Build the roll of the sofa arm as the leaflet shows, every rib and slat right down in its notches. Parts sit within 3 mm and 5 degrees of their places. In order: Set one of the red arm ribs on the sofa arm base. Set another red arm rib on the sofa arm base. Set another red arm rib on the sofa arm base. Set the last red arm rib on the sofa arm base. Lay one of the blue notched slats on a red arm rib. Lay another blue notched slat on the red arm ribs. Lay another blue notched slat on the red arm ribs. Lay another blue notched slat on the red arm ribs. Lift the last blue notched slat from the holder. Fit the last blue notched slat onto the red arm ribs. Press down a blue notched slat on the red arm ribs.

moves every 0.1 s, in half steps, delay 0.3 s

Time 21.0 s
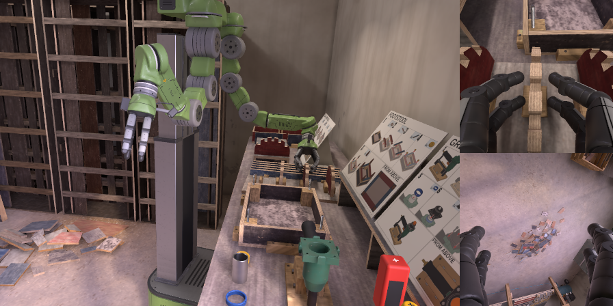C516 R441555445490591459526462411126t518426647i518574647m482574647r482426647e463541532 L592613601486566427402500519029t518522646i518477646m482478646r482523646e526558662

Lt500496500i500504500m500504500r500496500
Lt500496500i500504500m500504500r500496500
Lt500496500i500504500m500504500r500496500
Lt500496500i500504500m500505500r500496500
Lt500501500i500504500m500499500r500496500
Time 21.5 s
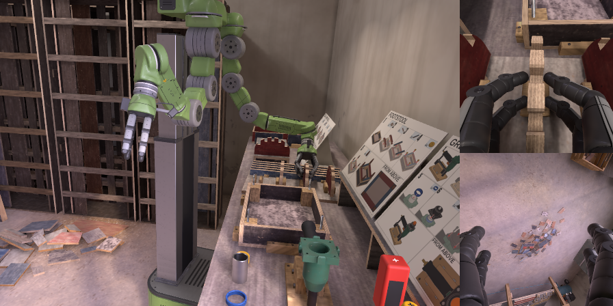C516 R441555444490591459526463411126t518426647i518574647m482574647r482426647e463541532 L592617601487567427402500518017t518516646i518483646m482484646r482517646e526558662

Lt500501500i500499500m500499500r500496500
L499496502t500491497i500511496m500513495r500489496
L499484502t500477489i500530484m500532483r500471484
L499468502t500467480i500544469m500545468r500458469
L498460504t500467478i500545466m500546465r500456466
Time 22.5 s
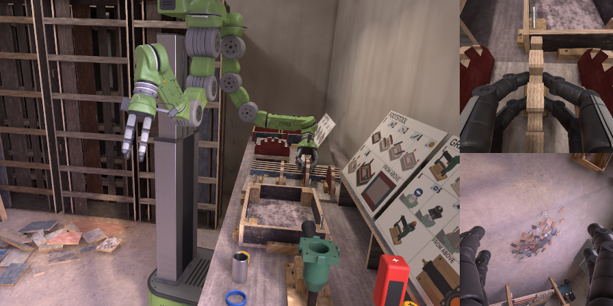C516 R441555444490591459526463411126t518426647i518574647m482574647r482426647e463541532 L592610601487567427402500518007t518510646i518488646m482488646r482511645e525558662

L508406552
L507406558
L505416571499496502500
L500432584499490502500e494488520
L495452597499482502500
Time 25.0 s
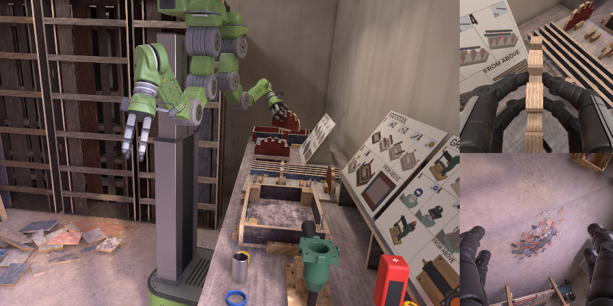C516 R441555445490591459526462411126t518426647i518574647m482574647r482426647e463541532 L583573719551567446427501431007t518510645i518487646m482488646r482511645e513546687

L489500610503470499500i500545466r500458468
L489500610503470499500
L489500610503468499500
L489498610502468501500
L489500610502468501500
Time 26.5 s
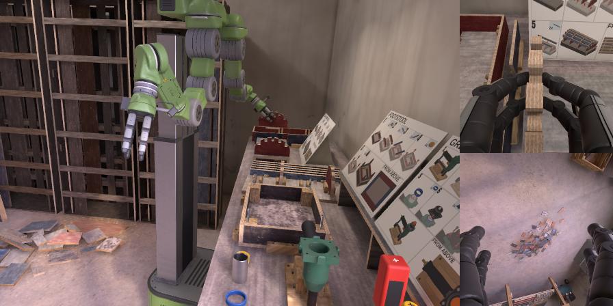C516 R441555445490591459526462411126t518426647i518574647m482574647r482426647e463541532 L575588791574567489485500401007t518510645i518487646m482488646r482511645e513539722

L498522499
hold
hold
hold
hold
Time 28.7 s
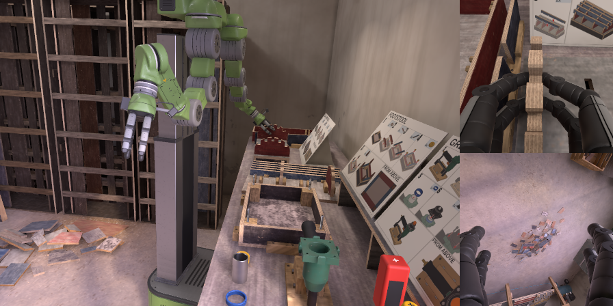C516 R441555445490591459526462411126t518426647i518574647m482574647r482426647e463542532 L575608790575566493488503401007t518510645i518487646m482488646r482511645e513541723

Lt500475485i500537476m500537476r500466479
Lt500491496i500514494m500514494r500487495
Lt500501500i500500501m500500501r500500501
Lt500501500i500499500m500499500r500501500
L501502498t500501500i500499500m500499500r500501500
Lt500502499i500499499m500499499r500501499
Lt500506499i500495499m500495499r500505499
Lt500514501i500488500m500487500r500513500
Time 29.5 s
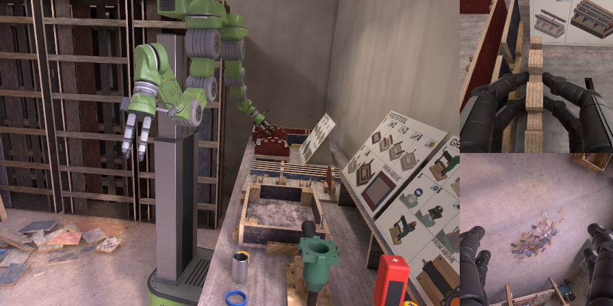C516 R441555445490591459526462411126t518426647i518574647m482574647r482426647e463542532 L575608790575566493488503401011t518513646i518485647m482486647r482513646e513541724

Lt500516501i500484500m500483500r500517500
Li500488501m500488501r500513501
Lm500494500
hold
L500494500
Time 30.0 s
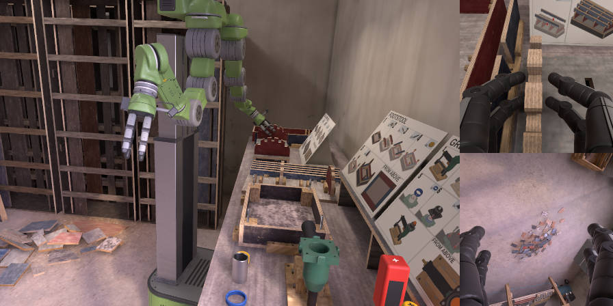C516 R441555445490591459526462411126t518426647i518574647m482574647r482426647e463542532 L575609790575566493488503401034t518525646i518475646m482475646r482524646e513541723

L500476500
L500454500
L498430499
L500410496
L502404483500504500500
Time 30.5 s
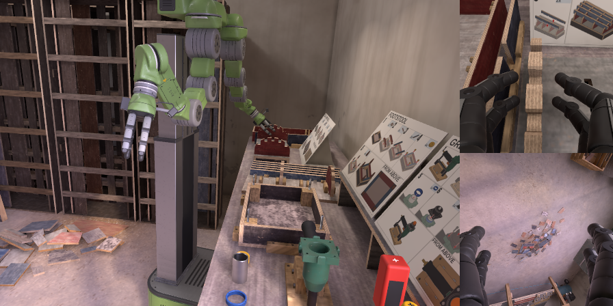C516 R441555445490591459526462411126t518426647i518574647m482574647r482426647e463542532 L575607790575566493488503401046t518531646i518469647m482469647r482530646e513542723

L507410465500510500500
L514438437497516501500
L519468410497522501500
L522492396498528499500
L523502394498528499500
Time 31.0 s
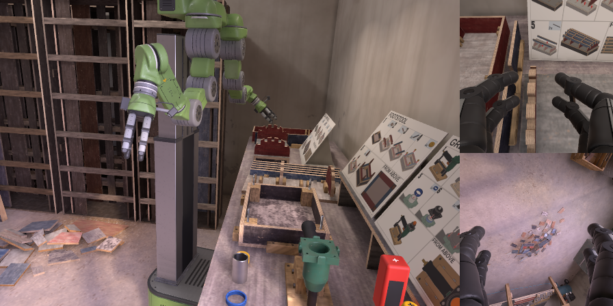C516 R441555445490590459526462411126t518426647i518574647m482574647r482426647e463542532 L576585787574566492486504401046t518531646i518469647m482469647r482530646e513543717

L521506393497528501500
L520506395497528501500
L522506396498528499500
L523506394498528499500
L523506394497528501500
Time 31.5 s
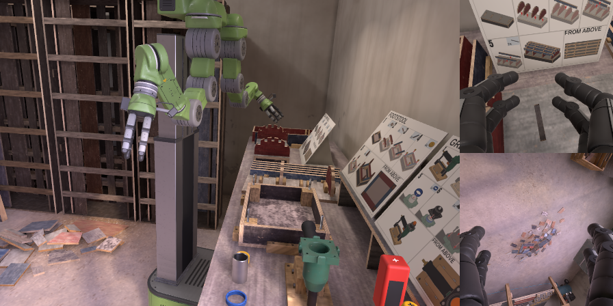C516 R441555445490591459526462411126t518426647i518574647m482574647r482426647e463542532 L582581761570567476465503406046t518531646i518469647m482469647r482530646e514547703

L520508395497528501500
L520508395497528501500
L522506396498526499500
L522506396498526499500
L521508393497528501500
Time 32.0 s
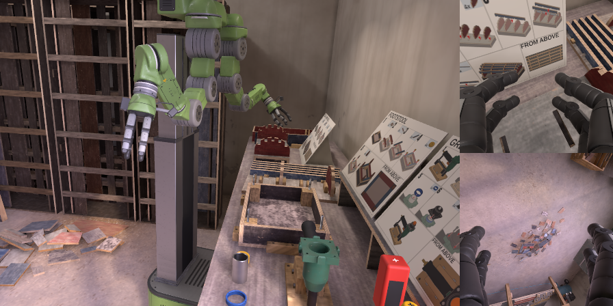C516 R441555445490591459526462411126t518426647i518574647m482574647r482426647e463542532 L588583733562568460444503417046t518531646i518469647m482469647r482530646e514550690

L522506396499528502500
L522506396500526500500
L522506396498526499500
L520506395497526501500
L520506395497526501500
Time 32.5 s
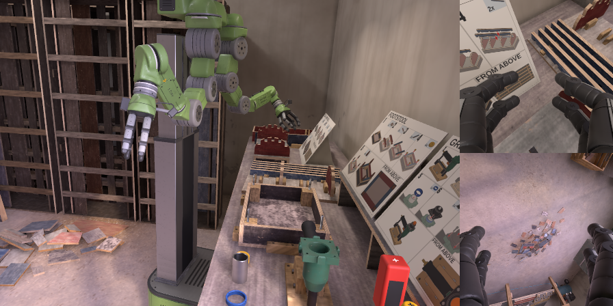C516 R441555445490591459526462411126t518426647i518574647m482574647r482426647e463542532 L594584704550568447426502433046t518531646i518469647m482469647r482530646e513552680

L523506394498526499500
L522506396500528500500
L522506396500528500500
L522506396498526499500
L522506396498524499500
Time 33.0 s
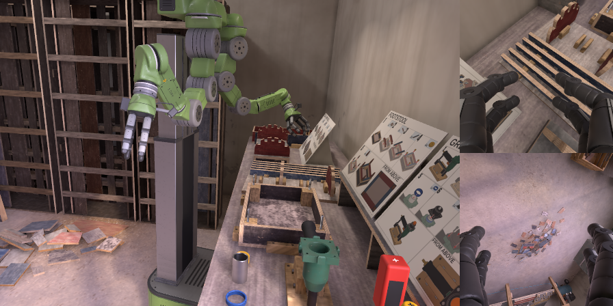C516 R441555445490591459526462411126t518426647i518574647m482574647r482426647e463542532 L600586676536568437413501451046t518531646i518469647m482469647r482530646e514552674

L522506396499526502500
L520506395500526500500
L522506396498526499500
L520506395498526499500
L523504394500526500500
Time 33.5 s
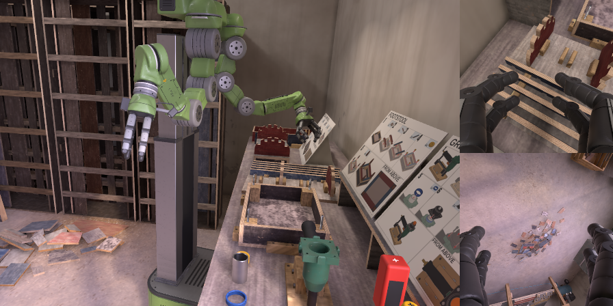C516 R441555445490591459526462411126t518426647i518574647m482574647r482426647e463542532 L607587648519569430403501474046t518531646i518469647m482469647r482530646e521552672

L522506396500524500500
L522504396500524500500
L520506395500524500500
L518508403498524499500
L516512415498520499500
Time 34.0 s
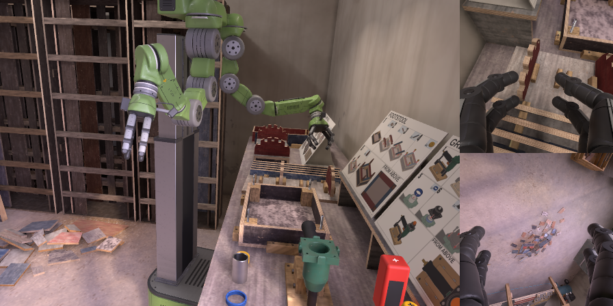C516 R441555444490591459526463411126t518426647i518574647m482574647r482426647e463542532 L613589620502569428400500497046t518531646i518469647m482469647r482530646e535549666

L513516441500514500500
L506518467500508500500
L500512487
hold
hold
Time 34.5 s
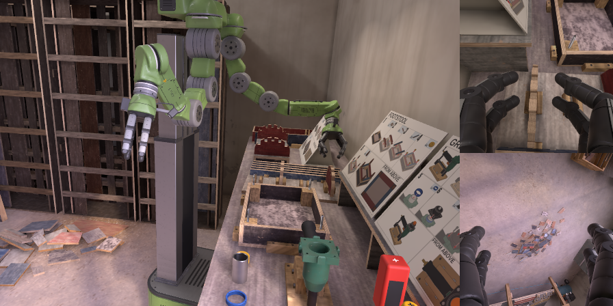C516 R441555444490591459526463411126t518426647i518574647m482574647r482426647e463542532 L618592597488569429401499517046t518531646i518469647m482469647r482530646e551542657

hold
hold
hold
L500500504
hold
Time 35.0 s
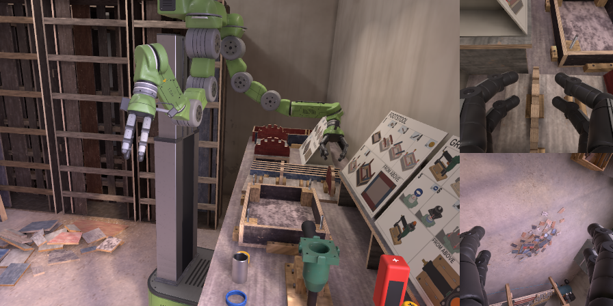C516 R441555445490591459526462411126t518426647i518574647m482574647r482426647e463542532 L619593595487569429402500518046t518531646i518469647m482469647r482530646e552542656

L500498504
hold
hold
hold
L498526504t500496500i500505500m500505500r500495500
L498554504501502498500
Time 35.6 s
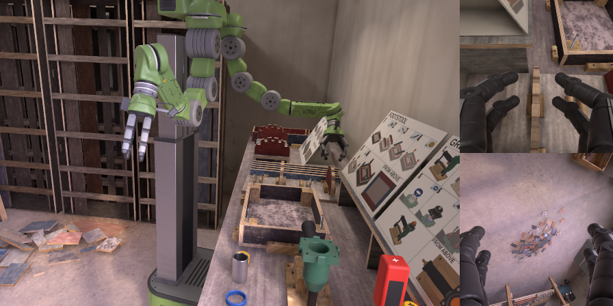C516 R441555444490591459526462411126t518426647i518574647m482574647r482426647e463542532 L619593595487569429402500518046t518531646i518469647m482469647r482530646e552542656

L498568504t500496500i500506500m500505500
L498568504t500496500i500506500m500505500r500495500
L498564504t500496500i500506500m500505500r500495500
L498556504t500496500i500506500m500505500
L498544504t500496500i500506500m500505500r500495500
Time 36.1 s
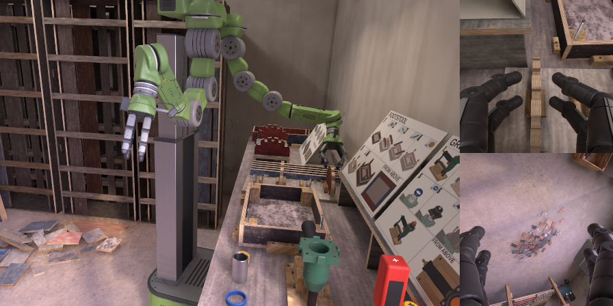C516 R441555444490591459526462411126t518426647i518574647m482574647r482426647e463542532 L619605595486569429402500519036t518527646i518474647m482474646r482526646e554542655

L498532504t500496500i500506500m500505500r500495500
L499516502t500496500i500506500m500505500
Lt500496500i500506499m500505500r500495500
Lt500496500i500506499m500505500r500495500
Lt500496500i500505500m500505500
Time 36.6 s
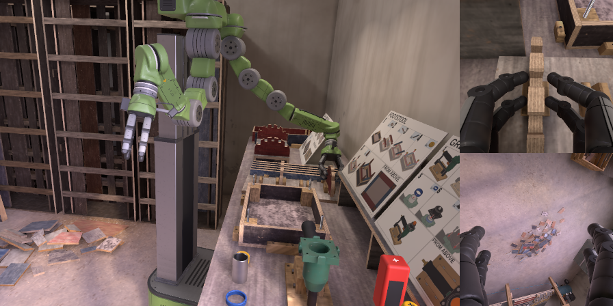C516 R441555444490591459526462411126t518426647i518574647m482574647r482426647e463542532 L619617595486569429402500519022t518520646i518483647m482481646r482519646e559541654

Lt500496500i500505500m500505500r500495500
Lt500496500i500499500m500505500r500501500
Lt500495498i500510496m500509496r500491496
Lt500481491i500529484m500527485r500472485
Lt500470482i500543469m500541470r500457471
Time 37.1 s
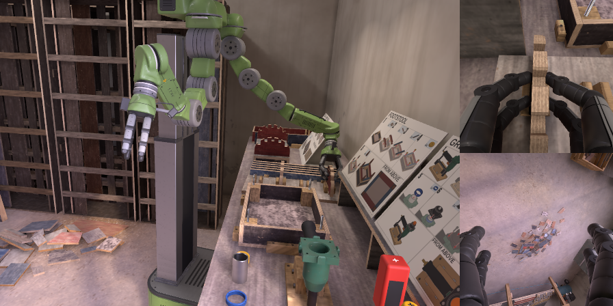C516 R441555444490591459526462411126t518426647i518574647m482574647r482426647e463542532 L619618595487569429402500519011t518515647i518488647m482487647r482515647e559541654

Lt500467479i500545464m500544466r500454466
L498496504
hold
L498496504m500544466r500456467
Lt500469480
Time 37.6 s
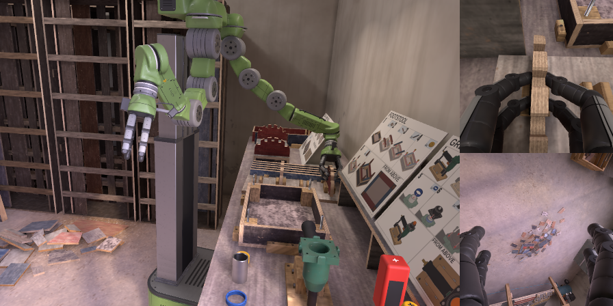C516 R441555444490591459526463411126t518426647i518574647m482574647r482426647e463542532 L619618595487569429402500519007t518513645i518490646m482489646r482512646e559541654

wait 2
L498482504
L498466504
L496458503
L496454503
L499448506
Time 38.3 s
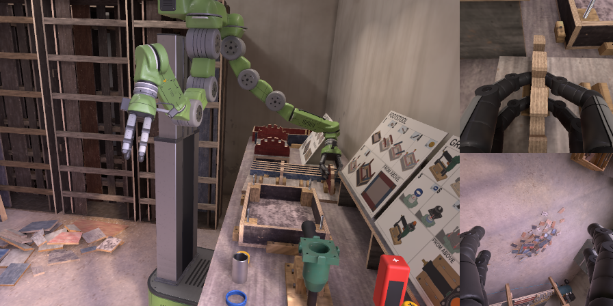C516 R441555444490591459526463411126t518426647i518574647m482574647r482426647e463542532 L619615595487570429402500518007t518513645i518490646m482489646r482512645e558542655

L501440514
L504426530
L507414542
L506406551
L505406557
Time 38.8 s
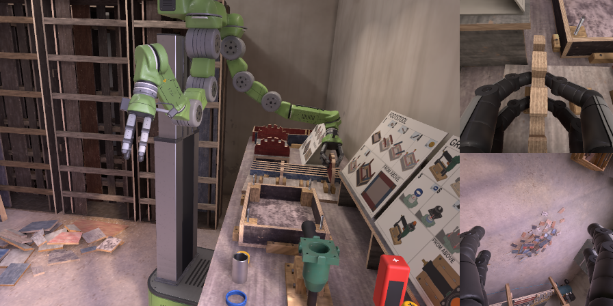C516 R441555444490591459526463411126t518426647i518574647m482574647r482426647e463542532 L619602597487570429402501518007t518513645i518490646m482489646r482512645e553543656

L500416568499496502500
L493430580499488502500
L483450595499482502500
L474468602499476502500e448516538
L470486606499472502500e440526536
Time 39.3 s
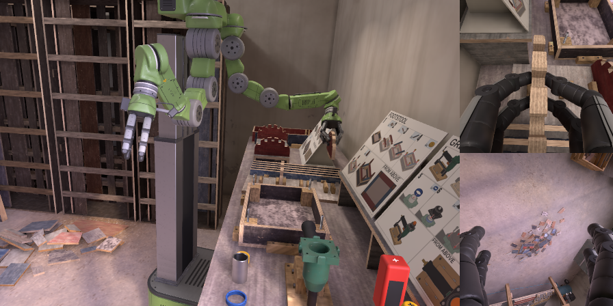C516 R441555444490591459526463411126t518426647i518574647m482574647r482426647e463542532 L619579612490570429401501515007t518513645i518490646m482489646r482512645e550539662

L467496607499470502500
L467500607499470502500
L465500606499468502500
L465500606499468502500
L465500606499468502500
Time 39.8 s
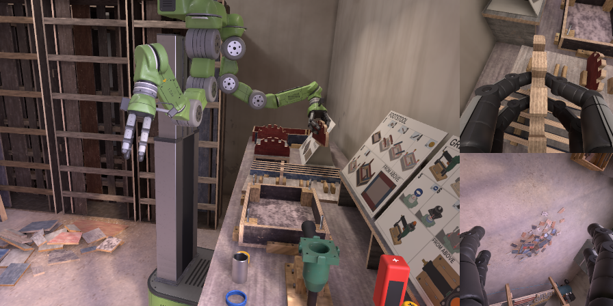C516 R441555445490591459526462411126t518426647i518574647m482574647r482426647e463542532 L612573639507569428400501490007t518513645i518490646m482489646r482512645e535543671

L467502607499468502500
L467502607499468502500
L467500607500468500500
L466502605500468500500
L466500605502468501500
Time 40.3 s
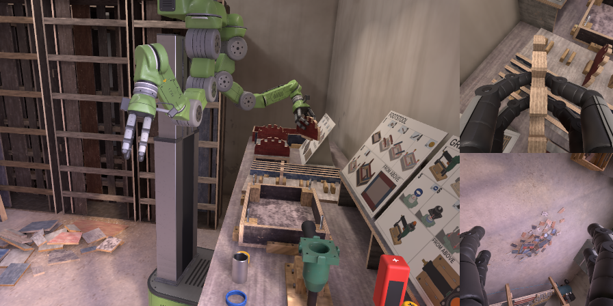C516 R441555444490591459526462411126t518426647i518574647m482574647r482426647e463542532 L603573667528569433408500461007t518513645i518490646m482489646r482512645e520545675

L468502605501468503500
Re500498500 L468502605499468502500e491506513
L468502605500468500500
L467500607500468500500
L467500607500468500500
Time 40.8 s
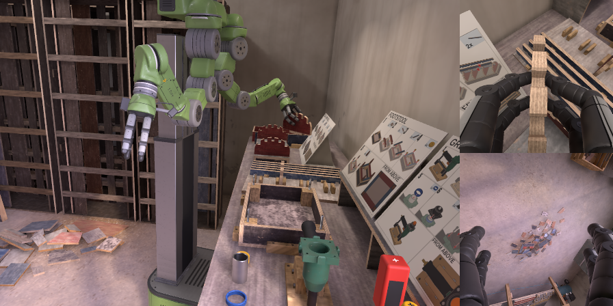C516 R441555445490591459526462411126t518426647i518574647m482574647r482426647e463542532 L594573694546569444423499436007t518513645i518490646m482489646r482512645e512545677

L468502605502468501500
L468502605501466503500
L468500605500466500500
L468500605500466500500
L468500605500466500500
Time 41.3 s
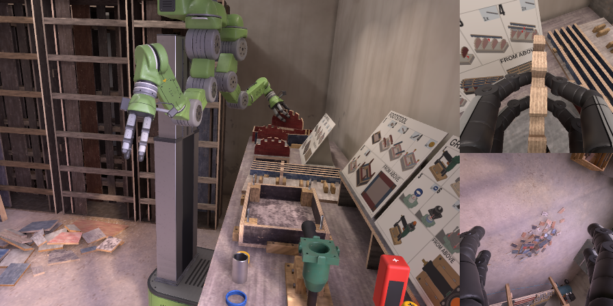C516 R441555445490591459526462411126t518426647i518574647m482574647r482426647e463541532 L586573722560569459445499417007t518513645i518490646m482489646r482512645e511546682

L468502605502466501500
L468508601502468501500
L471518596500470500500
L477540576500476500500
L483562552502482501500
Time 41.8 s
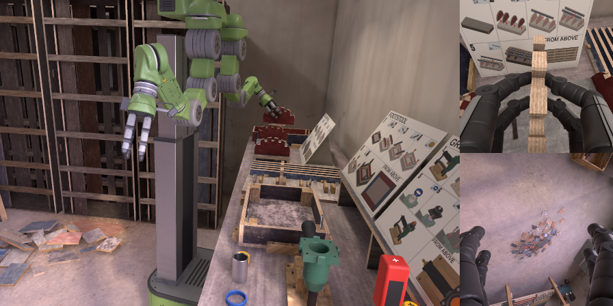C516 R441555445490591459526462411126t518426647i518574647m482574647r482426647e463541532 L577573750569569478472498404007t518513645i518490646m482489646r482512645e510545691

L491572529502488501500
L497572514
L498572504
L499568502
L498558499
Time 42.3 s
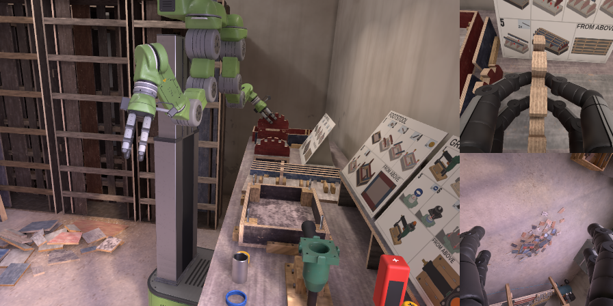C516 R441555445490591459526462411126t518426647i518574647m482574647r482426647e463541532 L572586765572569489487498401007t518513645i518490646m482489646r482512645e509547697

L498542499
L497524501
hold
hold
hold
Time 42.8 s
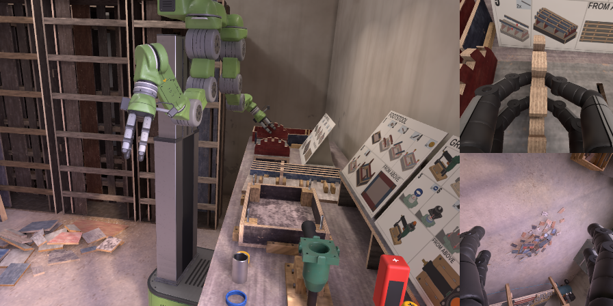C516 R441555445490591459526462411126t518426647i518574647m482574647r482426647e463541532 L572601765572569490488498401007t518513645i518490646m482489646r482512645e509551697

hold
hold
L501500498
hold
L501500498
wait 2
Re502492505 L500504500e500486500
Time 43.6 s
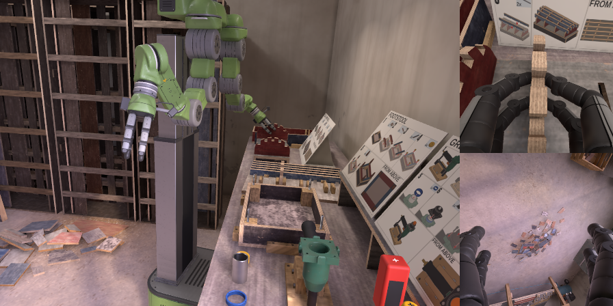C516 R441555445490591459526462411126t518426647i518574647m482574647r482426647e463541532 L572602765571569490488498401007t518513645i518490646m482489646r482512645e509551697

L500512500500498500500e501488498
L500516500e499498497
L499518497
L500516500
L500516500
L498516499i500545464r500456468
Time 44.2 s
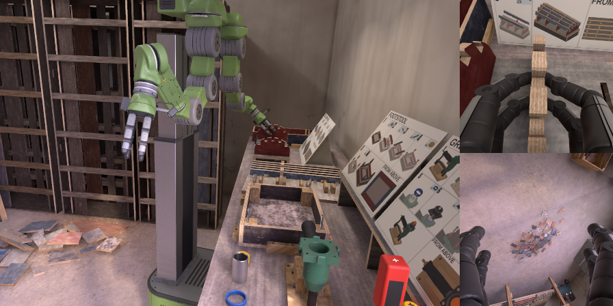C516 R441555445490591459526462411126t518426647i518574647m482574647r482426647e463541533 L572604765571569491489498401007t518513645i518490646m482489646r482512645e509550697

L498514499
hold
L500502500
hold
hold
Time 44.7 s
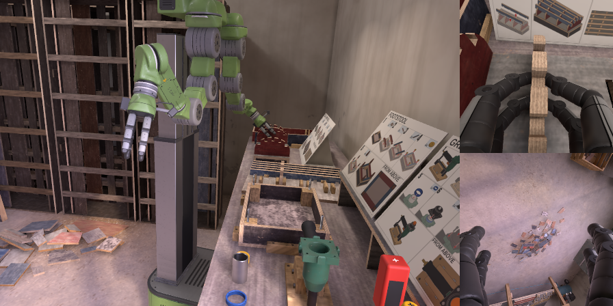C516 R441555445490591459526462411126t518426647i518574647m482574647r482426647e463541532 L572609765572569491489498401007t518513645i518490646m482489646r482512645e509551697

Lt500483492i500526485m500526486r500475487
Lt500499500i500501500m500501500r500499500
Lt500501500i500499500m500499500r500501500
Lt500501500i500499500m500499500r500501500
Lt500501499i500499499m500499499r500501499
Lt500502500i500499500m500499500r500502500
Lt500510500i500488500m500489500r500509500
Lt500516501i500481500m500481500r500515501
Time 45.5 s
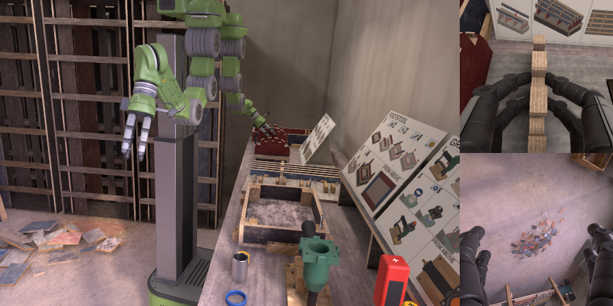C516 R441555445490591459526462411126t518426647i518574647m482574647r482426647e463541532 L572609764572569491489499401012t518515646i518487647m482487646r482514646e509551697

Li500483500m500484500r500514501
Lt500507500i500490500m500491500
Li500497500
hold
L500488500
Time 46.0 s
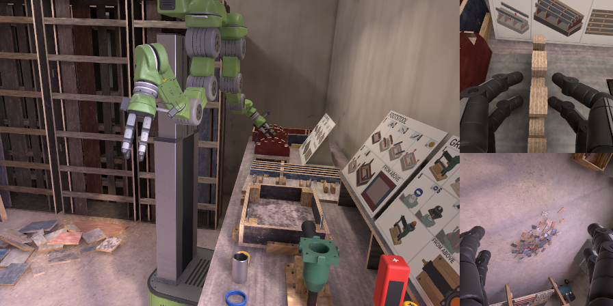C516 R441555445490591459526462411126t518426647i518574647m482574647r482426647e463541532 L572609764571569491489498401041t518529646i518472646m482472646r482527647e509551697

L500466500
L500440500
L499416502
L503404490500502500500
L507404474500508500500
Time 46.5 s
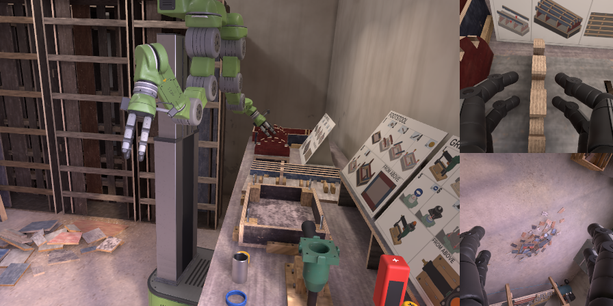C516 R441555445490591459526462411126t518426647i518574647m482574647r482426647e463541532 L572606764571569491489498401046t518531646i518469646m482470646r482530647e509550696

L519426449500518500500
L528458422500528500500
L533486404499532502500t500500501
L534502398499534502500
L535508396500536500500
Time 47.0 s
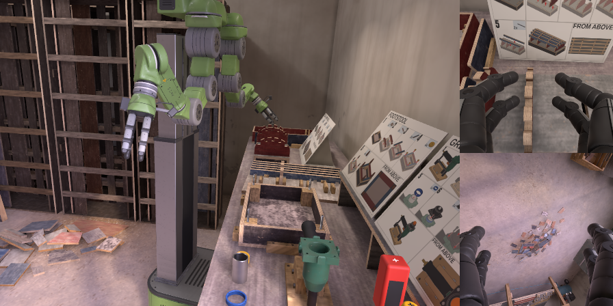C516 R441555445490591459526462411126t518426647i518574647m482574647r482426647e463541533 L574583759571570488483500401046t518531646i518469646m482469646r482530647e509546693

L535508396498536499500
Re500498500 L534510395497536501500e504510475
L533508397499536502500
L529510395500536500500
L527508394500536500500
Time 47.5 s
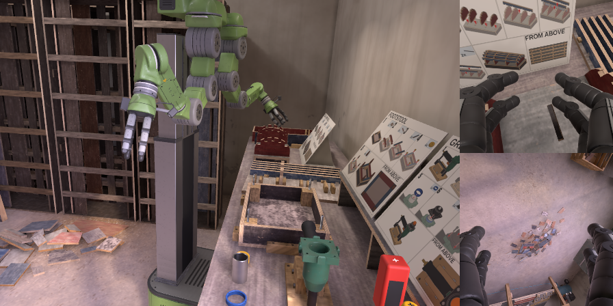C516 R441555445490591459526462411126t518426647i518574647m482574647r482426647e463541533 L584583732563571468455500411046t518531647i518469646m482469646r482530647e510546684

L523510394500536500500
L519508394500536500500
L515510392498536499500
L513510391497536501500
L511510392499538502500
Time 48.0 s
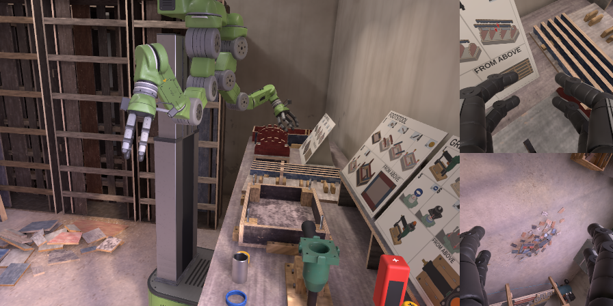C516 R441555445490591459526462411126t518426647i518574647m482574647r482426647e463540533 L592585704549572451430500429046t518531647i518469646m482469646r482530647e511547677

L508508393500538500500
L504508391500538500500
L503508390500538500500
L502508392500538500500
L499510393500536500500
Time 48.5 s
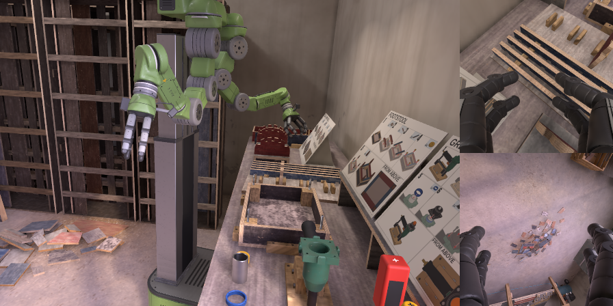C516 R441555445490591459526462411126t518426647i518574647m482574647r482426647e463540533 L596587675530573439410500456046t518531647i518469646m482469646r482530647e512547673

L497510392500538500500
L495508391498538499500
L495508395498536499500
L493508403500534500500
L494506419500528500500
